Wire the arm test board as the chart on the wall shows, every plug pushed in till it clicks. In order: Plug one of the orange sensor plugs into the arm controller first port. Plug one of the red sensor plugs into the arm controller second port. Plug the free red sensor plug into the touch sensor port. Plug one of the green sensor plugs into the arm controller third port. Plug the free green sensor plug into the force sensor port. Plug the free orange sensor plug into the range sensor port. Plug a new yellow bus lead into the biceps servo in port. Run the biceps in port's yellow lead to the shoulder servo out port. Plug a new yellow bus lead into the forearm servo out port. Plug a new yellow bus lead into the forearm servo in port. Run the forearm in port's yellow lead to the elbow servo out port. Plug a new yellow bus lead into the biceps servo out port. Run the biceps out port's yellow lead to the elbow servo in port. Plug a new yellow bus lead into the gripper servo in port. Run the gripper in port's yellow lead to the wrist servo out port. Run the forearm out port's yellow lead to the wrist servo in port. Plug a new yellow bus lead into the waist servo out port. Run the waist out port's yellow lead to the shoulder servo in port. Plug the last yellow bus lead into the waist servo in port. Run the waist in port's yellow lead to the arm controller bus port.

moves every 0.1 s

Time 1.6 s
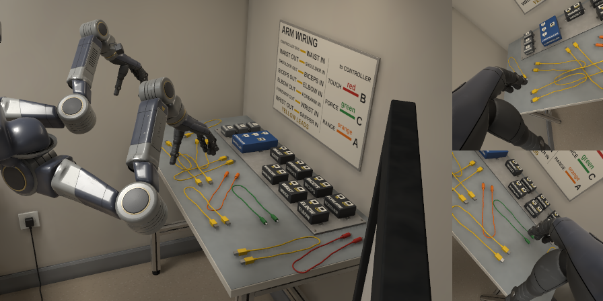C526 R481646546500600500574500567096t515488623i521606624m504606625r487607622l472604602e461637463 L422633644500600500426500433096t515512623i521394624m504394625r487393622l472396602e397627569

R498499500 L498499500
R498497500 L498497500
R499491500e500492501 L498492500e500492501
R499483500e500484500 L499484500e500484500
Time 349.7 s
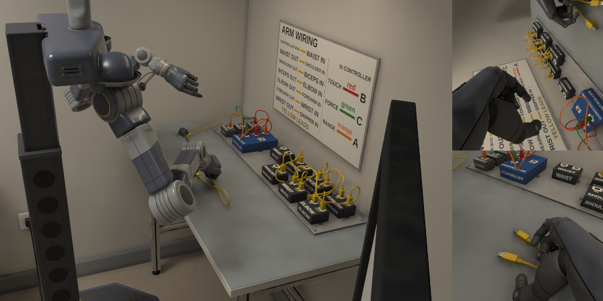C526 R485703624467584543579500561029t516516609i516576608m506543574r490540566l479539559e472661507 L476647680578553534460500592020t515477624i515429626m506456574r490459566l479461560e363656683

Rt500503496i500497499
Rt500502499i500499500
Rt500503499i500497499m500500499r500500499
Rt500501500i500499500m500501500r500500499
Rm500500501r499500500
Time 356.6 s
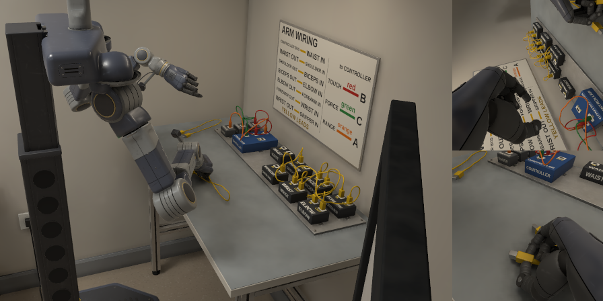C526 R476708635464585539573500568002t518533607i518556609m506544572r490540563l479539558e473665518 L476647680578553534460500592020t515477624i515429626m506456574r490459566l479461560e363656683

R501482498492500492500m500500497r500500497l501501497e509497510
R501481498490500490500m500500497
R501480497488500489500m500500497r500500497l500500498
R502480496487500488500m500500497l500500498
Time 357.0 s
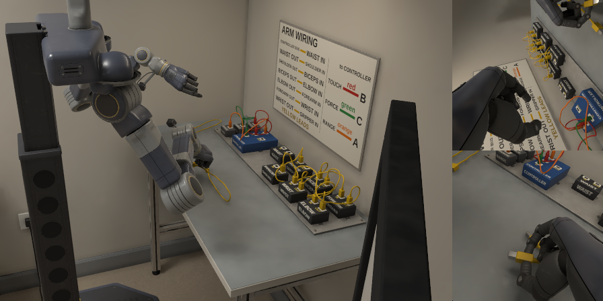C526 R477700634476594525573500568002t518534606i521556609m506544568r491540560l479540555e478663525 L476647680578553534460500592020t515477624i515429626m506456574r490459566l479461560e363656682

R502481497488500488500m500500497r500501497l500500498
R501481498489500489500
R500482498490500490500m500500497l500501498
R500483498493500493500m500501498r499501499
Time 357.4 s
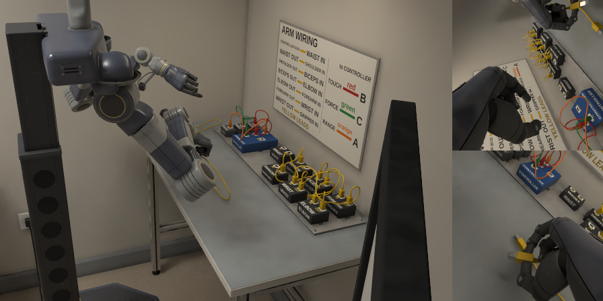C526 R479692633492599509573500568001t518534606i521556609m506544564r491541558l479540553e486659536 L476647680578553534460500592020t515477624i515429626m506456574r490459566l479461560e363656682

R500484498495500496500e512489516
R500490498497500498500
Rr500501499l500501499
R499499499
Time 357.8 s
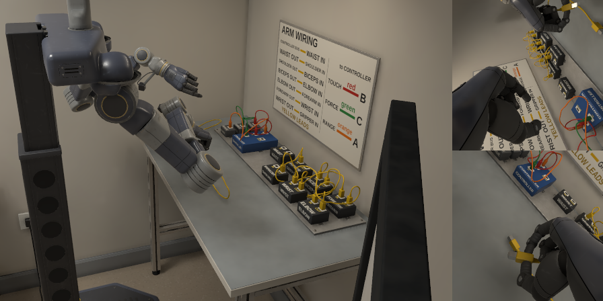C526 R479687632496600504573500568002t518534606i521556609m506545563r490542556l478542551e489656540 L476647680578553534460500592020t515477624i515429626m506456574r490459566l479461560e363656683

hold
R499500499 B501500501
B507496510
B518489525
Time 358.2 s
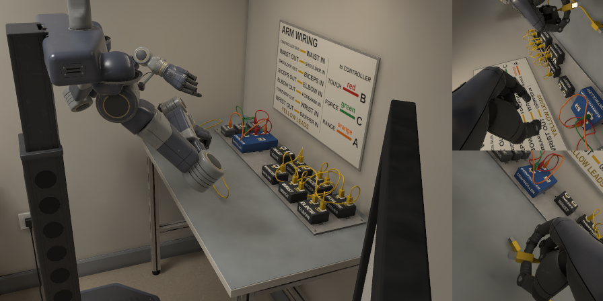C526 R479687634496600504572500570002t518534607i521556609m506545563r490542556l478542551e490656541 L475646682577553535458500591020t515477624i515429626m506456574r490459566l479461560e363656682

B531483542
R505501498500500500500 B541479554
B547476562
B549475564
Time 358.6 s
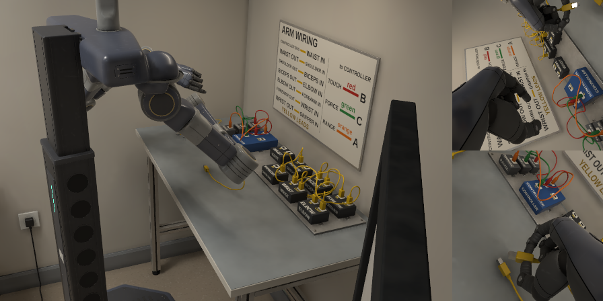C526 R491688646496600503559500581002t518534607i521556609m506545563r490542556l478542551e514656555 L479647693570553548443500582020t515477624i515429626m506456574r490459566l479461560e366656675

B546476560
B538480551
B527486538
B514492521
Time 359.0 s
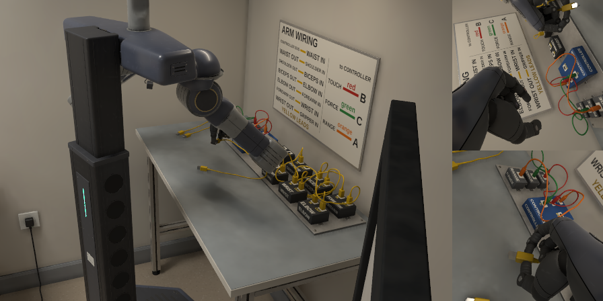C526 R498688658495600502547500588002t518534607i521556609m506545563r490542556l478542551e536656574 L480647703562553557432500574020t515477624i515429626m506456574r490459566l479461560e371656668

hold
hold
R498499499
hold
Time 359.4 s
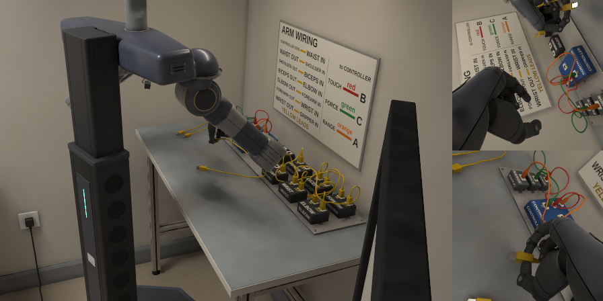C526 R496687658496600503547500588002t518534607i521556609m506545563r490542556l478542551e537656575 L478646702562553558432500574020t515477624i515429626m506456574r490459566l479461560e371656667

hold
hold
hold
hold
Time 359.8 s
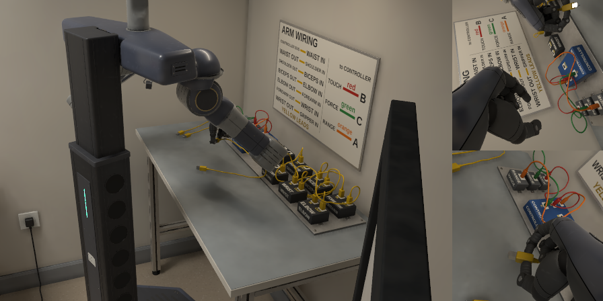C526 R497687659496600502547500588002t518534607i521556609m506545563r490542556l478542551e537656575 L479647703562553558432500574020t515477624i515429626m506456574r490459566l479461560e371656668

hold
hold
R503495499499503497500
R507490499498506495500
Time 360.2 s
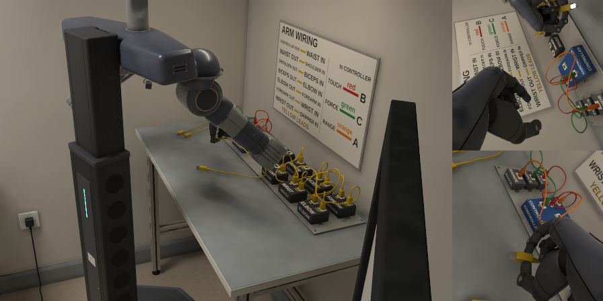C526 R498686658498600501549500587002t518534607i521556609m506545563r490542556l478542551e537656577 L479647703562553558432500574020t515477624i515429626m506456574r490459566l479461560e371656668

R513487499496508492500
R521485500495510490500
R531485500493513488500
R540486500491515487500
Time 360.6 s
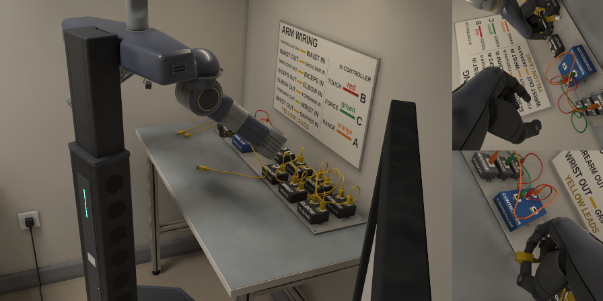C526 R510680658513599491564499577002t518534607i521556609m506545563r490542556l478542551e538651585 L479647703562553558432500573020t515477624i515429626m506456574r490459566l479461560e371656668

R546487501490515487500e507479518
R551490501489516487500e508478515
R554494501489516488500e506480513
R554497503489515489500e504482512
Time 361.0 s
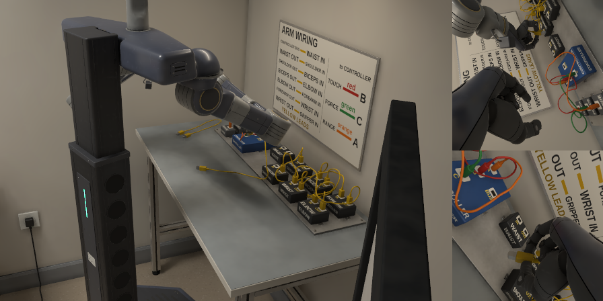C526 R534676658526592469580497560002t518534607i521556609m506545563r490542556l478542551e540642592 L479647703562553558432500574020t515477624i515429626m506456574r490459566l479461560e371656668

R554502504488515489500e501484514
R554507505489514490500e498486515
R549512506490512493500e495490514
R544516506492509494500e492493515
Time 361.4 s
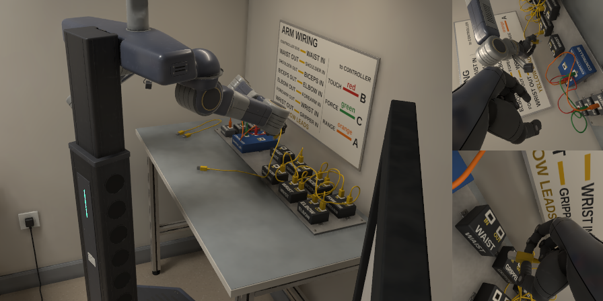C526 R556680660528581449590496543002t518534607i521556609m506545563r490542556l478542551e540636598 L479647703562553558432500573020t515477624i515429626m506456574r490459566l479461560e371656668

R536519506495506495500
R528520506497504497500
R520519505498502499500
R514516504
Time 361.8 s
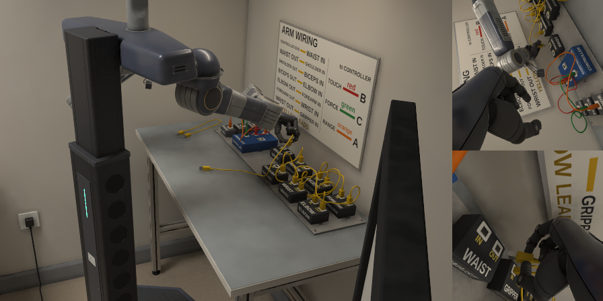C526 R568688662527577442593495537002t518534607i521556609m506545563r490542556l478542551e535635604 L479647703562553558432500573020t515477624i515429626m506456574r490459566l479461560e371656668

R507510502
hold
R500500498
hold
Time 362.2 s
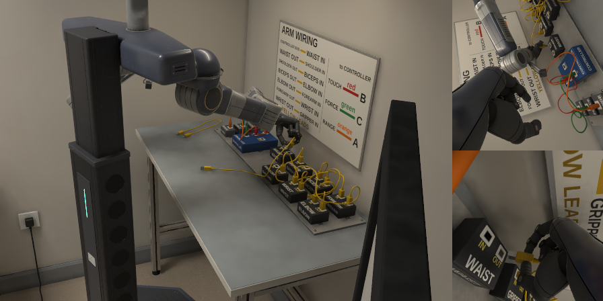C526 R569690663528577443592495538002t518534607i521556609m506545563r490542556l478542551e534636604 L479647703562553558432500574020t515477624i515429626m506456574r490459566l479461560e371656668

hold
hold
R501503497500502496500
R501507496500503493500
R500508497500502495500
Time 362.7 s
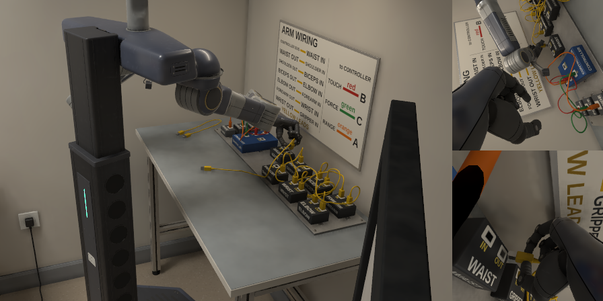C526 R570691662530576442593490536002t518534607i521556609m506545563r490542556l478542551e533637605 L479647703562553558432500574020t515477624i515429626m506456574r490459566l479461560e371656668

R500506499
R501504498
R500503497500500500500
R500504499
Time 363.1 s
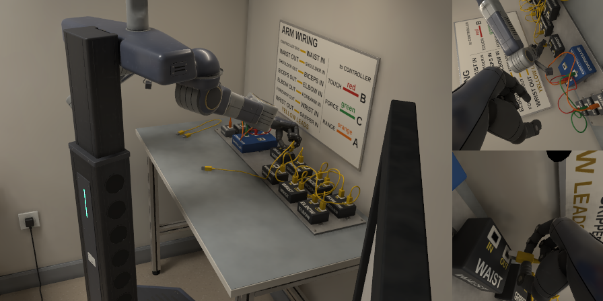C526 R570693662531575442593489535002t518534606i521556609m506545563r490542556l478542551e532637606 L479647703562553558432500574020t515477624i515429626m506456574r490459566l479461560e371656668

R499504501
R498504502t503513493r500501500
R498504504
R498502504
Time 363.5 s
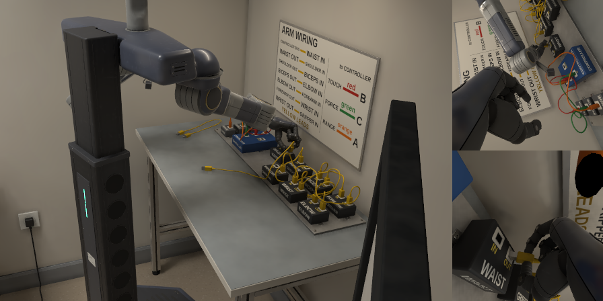C526 R570694663531575441593489535002t516534607i521557609m506545563r490543556l478542551e530637607 L479647703562553558432500574020t515477624i515429626m506456574r490459566l479461560e371656668

R497502505
hold
R498502502
hold
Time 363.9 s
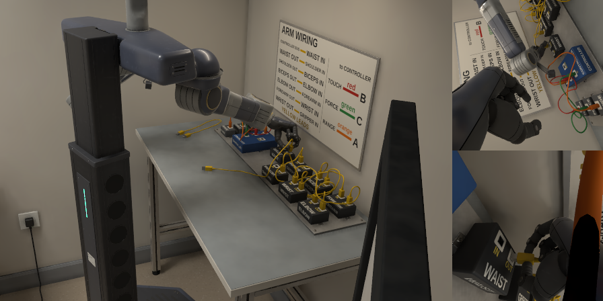C526 R569694664531575441593489535002t516534607i521556609m506545563r490543556l478542551e529637609 L479647703562553558432500574020t515477624i515429626m506456574r490459566l479461560e371656668

hold
hold
R498502501501500498500t503514492i501485490
R497502502502500496500t504518489i502481487
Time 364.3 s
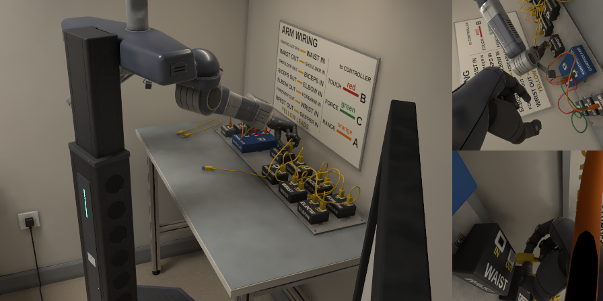C526 R569694664532575442593487535002t516534607i520557609m506545563r490543556l478542551e528637609 L479647703562553558432500574020t515477624i515429626m506456574r490459566l479461560e371656668

R497503502502499497500t504519489i503480486
R498505501501499498500t505520488i504479485
R498507500501500499500
R498507500
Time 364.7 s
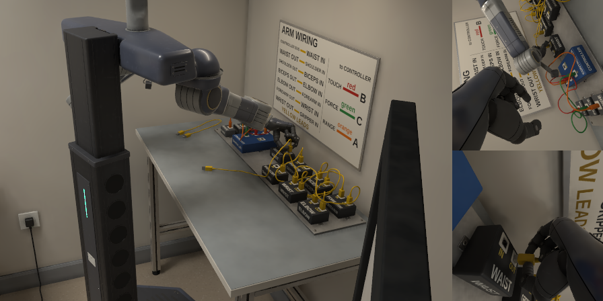C526 R568695665535574443592483535002t514534607i518557610m506545563r490543556l478542551e527638609 L479647703562553558432500574020t515477624i515429626m506456574r490459566l479461560e371656668

R498509500
R498510499
R498511499
R498512498
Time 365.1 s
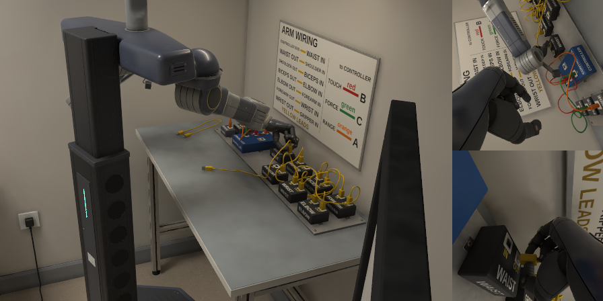C526 R568697665535574443592482535002t513534606i518557610m506545563r490543556l478542551e526639610 L479647703562553558432500574020t515477624i515429626m506456574r490459566l479461560e371656668

R499510498
R498510498
hold
hold
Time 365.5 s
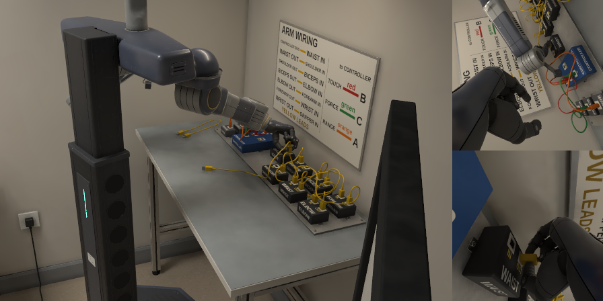C526 R568697665536574443592482535002t513535606i518557610m506545563r490543556l478542551e525639610 L479647703562553558432500574020t515477624i515429626m506456574r490459566l479461560e371656668

R499503498500500501500
R500497499500500500500t506512494i503486490m500499502r500499502l500499501
R500496499t504498499i500503496m500500506r500498506l501498505
R499495499t503489501i498515498m500499510r500498505l500499506
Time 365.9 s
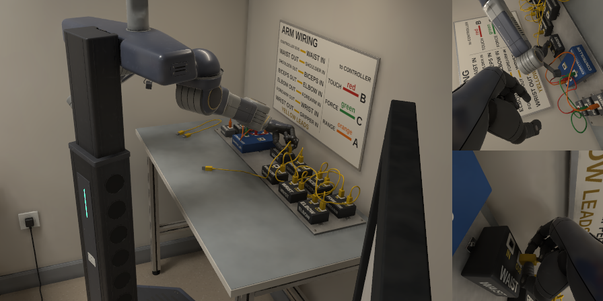C526 R568697665536574443592482535002t514534606i519557609m506544565r490542558l478541552e526639610 L479647703562553557432500574020t515477624i515429626m506456574r490459566l479461560e371656668

R497489500t502487501i498518498m500499509r500498508l501498507
R494481501t501488502i498515500m500500505r500499506
R487474499501498501500t500494500i499505500m500500502r500500505e513490495
R481470496501495502500t500498499r500500501l500500501
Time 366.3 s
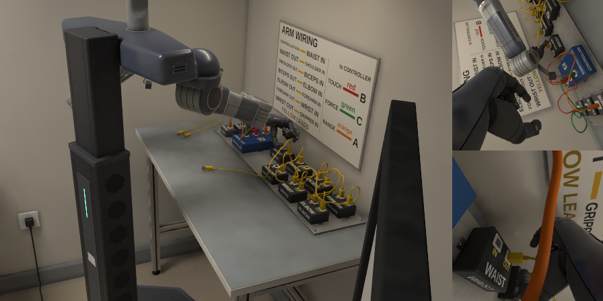C526 R565689666536575444592482536024t517520607i516575607m506544574r490540566l479539559e529636609 L479647703562553557432500574020t515477624i515429626m506456574r490459566l479461560e371656668

R476469491501490504500
R472469487502486505500i500499500
R468469483502482507500
R464469480501478509500e524496472
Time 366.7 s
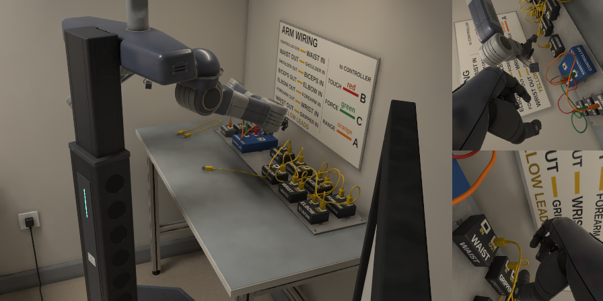C526 R553676662542579455583487554024t516520606i516574608m506543574r490540566l479539560e540635598 L479647703562553557432500574020t515477624i515429626m506456574r490459566l479461560e371656668

R463472479500476510500e521495474
R465476479500477509500e516497477
R468481481499481508500e511499483
R471485483499484508500e506500488
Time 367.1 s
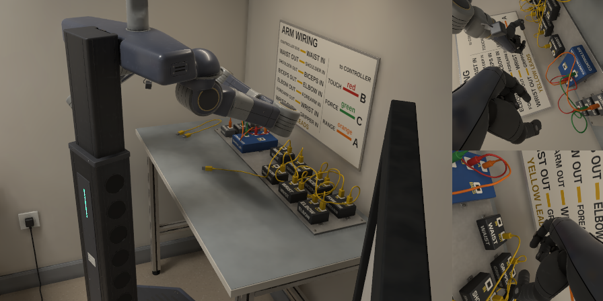C526 R537666655544585470562496579024t516520606i516574608m506543574r490540566l479539560e547634588 L479647703562553558432500574020t515477624i515429626m506456574r490459566l479461560e371656668

R479490489499489505500
R491496495499495502500
hold
R500500499
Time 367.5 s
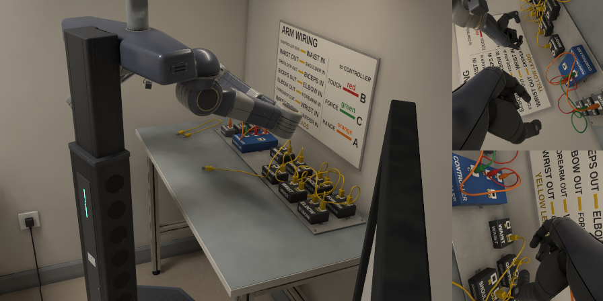C526 R532663652543586474553500585024t516520606i516574608m506543574r490540566l479539560e548634586 L479647703562553558432500574020t515477624i515429626m506456574r490459566l479461560e371656668

hold
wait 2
R499500498
hold
hold
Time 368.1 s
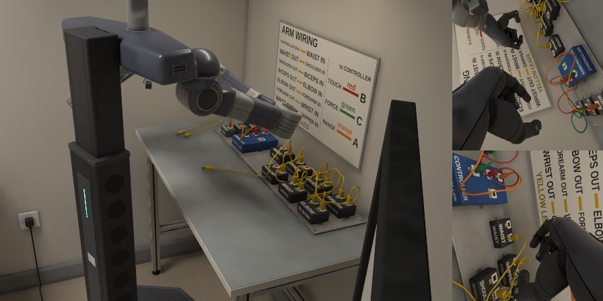C526 R532663652543587473553500585024t516520606i516574608m506543574r490540566l479539560e548634586 L479647703562553558432500574020t515477624i515429626m506456574r490459566l479461560e371656668

hold
Re495511499
Re487526498
R499500499e480535498
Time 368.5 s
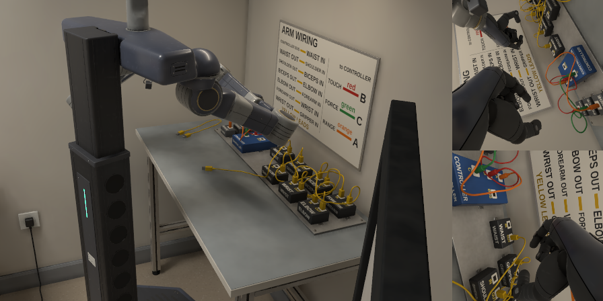C526 R532663652542587474553500585024t516520606i516574608m506543574r490540566l479539560e545639586 L479647703562553558432500574020t515477624i515429626m506456574r490459566l479461560e371656668

Re477535498
Re475533498
Re473530499
Re472527500
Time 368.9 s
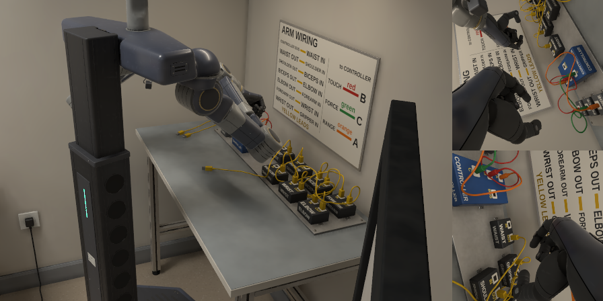C526 R532663652542587473553500585024t516520606i516574608m506543574r490540566l479539560e534654586 L479647703562553558432500574020t515477624i515429626m506456574r490459566l479461560e371656668

Re471525500
Re470522501
R500499499e470519501
Re470517501
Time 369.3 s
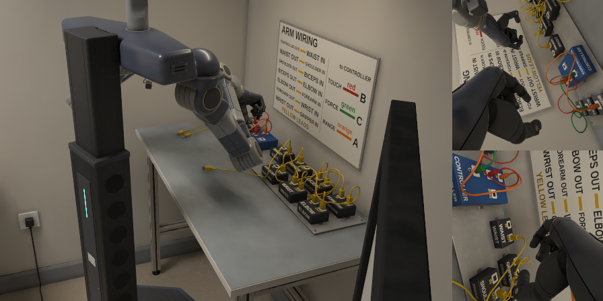C526 R532663652542587473553500585024t516520606i516574608m506543574r490540566l479539560e521664586 L479647703562553558432500574020t515477624i515429626m506456574r490459566l479461560e371656668

Re470515502
Re471512502
Re480508501
R500500498
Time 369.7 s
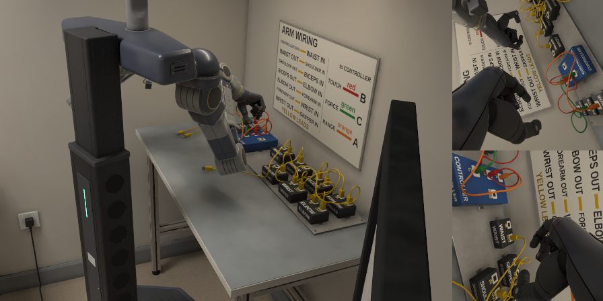C526 R532663652542587473553500585024t516520606i516574608m506543574r490540566l479539560e509669587 L479647703562553558432500574020t515477624i515429626m506456574r490459566l479461560e371656668

hold
hold
hold
hold
B493503500
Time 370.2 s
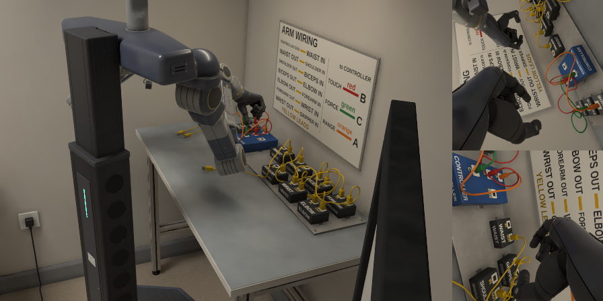C526 R532663652543587473553500585024t516520606i516574608m506543574r490540566l479539560e509669587 L479647703562553558432500574020t515477624i515429626m506456574r490459566l479461560e371656668

B480507500
B466512500
B455516501
B449518501
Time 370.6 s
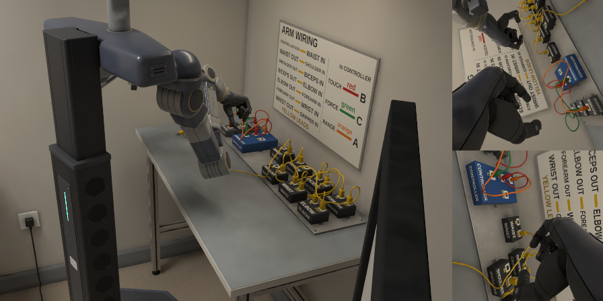C526 R516663645543587474553500585024t516520606i516574608m506543574r490540566l479539560e496669581 L463647696562553558432500573020t515477624i515429626m506456574r490459566l479461560e357656662

B449518501
B454517500
B464513500
B477508500
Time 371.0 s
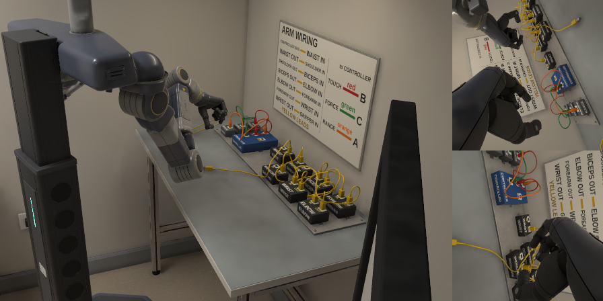C526 R496663638543586474553499585024t516520606i516574608m506543574r490540566l479539560e476669573 L443646688562553558432500573020t515477624i515429626m506456574r490459566l479461560e338656654

hold
hold
hold
hold
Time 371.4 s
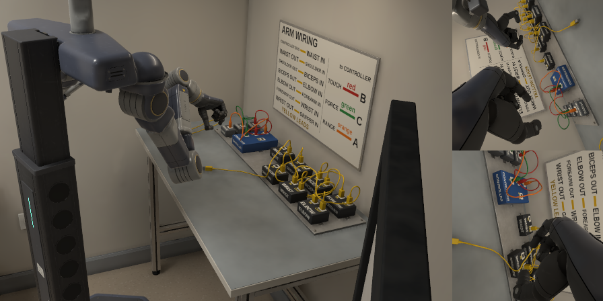C526 R498664638542587473553500585024t516520606i516574608m506543574r490540566l479539560e474669572 L445647689562553558432500573020t515477624i515429626m506456574r490459566l479461560e336656653

hold
hold
hold
hold
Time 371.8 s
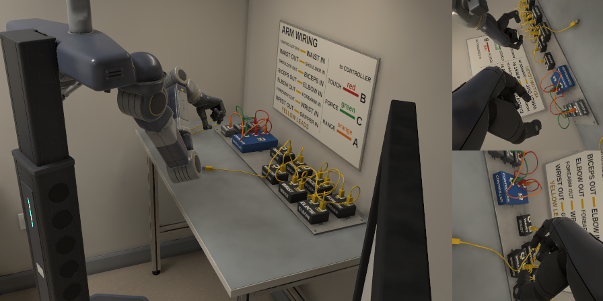C526 R496663638543586474553500585024t516520606i516574608m506543574r490540566l479539560e474669572 L443647688562553558432500573020t515477624i515429626m506456574r490459566l479461560e336656653

R501500499501500501500t500499500i500501500
R501500499503497505500
R500502499506494511500 L499499498
R501508499508492516500
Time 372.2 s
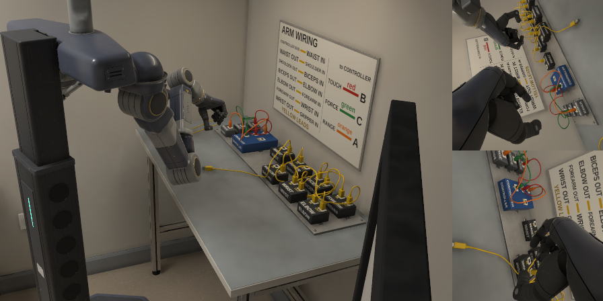C526 R496665638534592482548500588025t516519606i516574608m506543574r490540566l479539560e474670571 L443647688562553558432500573020t515477624i515429626m506456574r490459566l479461560e336656653

R501514500510490520500
R502522501511488524500
R502529503510487527500
R502534504509487529500
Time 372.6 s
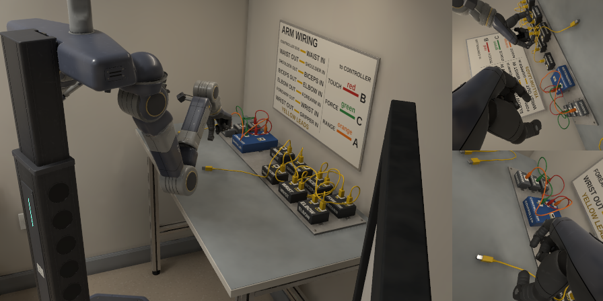C526 R496676640499600499530501595025t516519606i516575608m506543574r490540566l479539560e471674562 L444647688562553558432500573020t515477624i515429626m506456574r490459566l479461560e336656653

R502536505509487530500
R502537505507488528500
R502536505505489525500
R501533505504490521500
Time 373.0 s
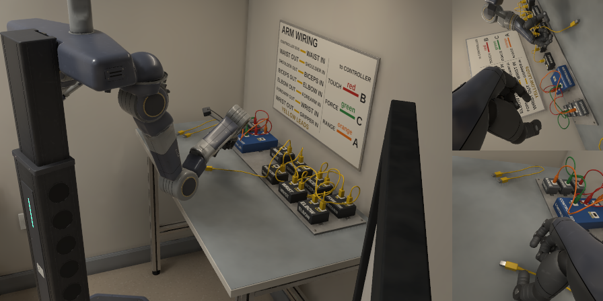C526 R495692643459591505512501599025t516519606i516575608m506543574r490540566l479539560e471675559 L444647688562553558432500573020t515477624i515429626m506456574r490459566l479461560e336656653

R501530504503493517500
R500527502501496511500
R499522501500498505500
R499513500500499502500
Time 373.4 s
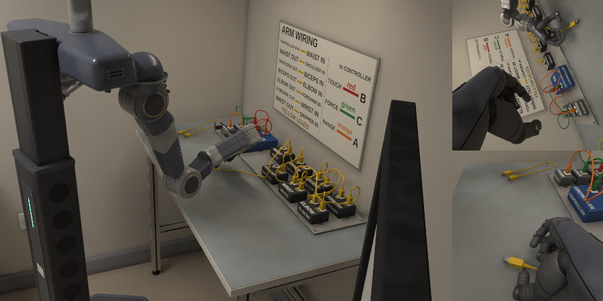C526 R495702645445584503506500600025t516519606i516575608m506543574r490540566l479539560e473674560 L444647688562553558432500573020t515477624i515429626m506456574r490459566l479461560e336656653

hold
hold
hold
R495506499500499500500t500504500i500496500
R490512500501498500500t501504500i501495500
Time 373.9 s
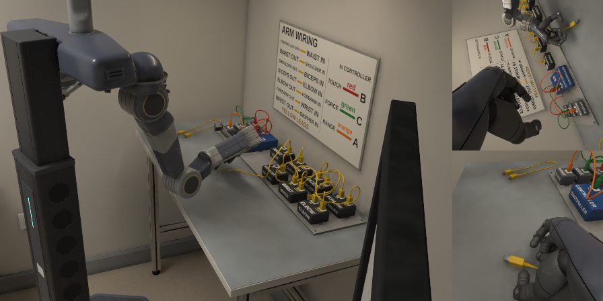C526 R494704645445584503505500600024t516520606i516574608m506543574r490540566l479539560e473674560 L444647688562553558432500573020t515477624i515429626m506456574r490459566l479461560e336656653

R491513500501498499500i501495500
R495512500500498499500i501495500
R497510499t500502500i500495500
R499506499t500503500i500495500
